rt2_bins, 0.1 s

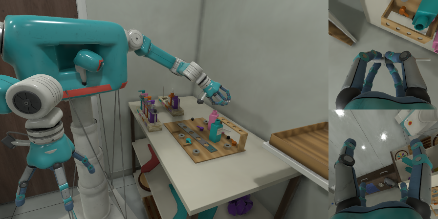R 485 -202 214, 0 0 -100, 0 100 0, 126, tips 0 -73 123, 72 0 123, 0 72 123, -72 0 123. L 469 514 255, 54 57 -62, -54 -33 -77, 17, tips 0 15 123, 13 0 122, 0 -16 123, -18 0 123. Base. Camera 867 -232 542, -68 62 -40, 66 75 4

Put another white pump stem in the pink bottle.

0 128 128 128 128 128 128 0 128 128 128 128 128 128 128 128 128 128 128 128 123 136 131 130 107 143 250 128 128 128 128 128 128 128 128 128 128 128 128 128 128 128
